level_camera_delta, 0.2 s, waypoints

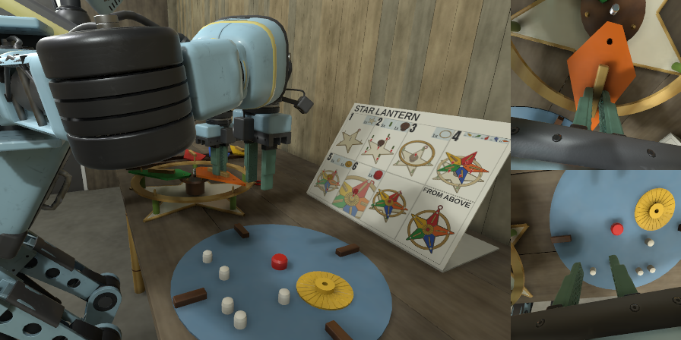R 11 183 529, 0 100 -1, 57 -1 -82, 38. L -87 241 761, 0 100 0, 68 0 73, 11. Base. Camera 338, 1 30 95, 100 -3 0

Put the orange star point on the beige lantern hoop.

R499500500 L498516498501498499489 B500500500
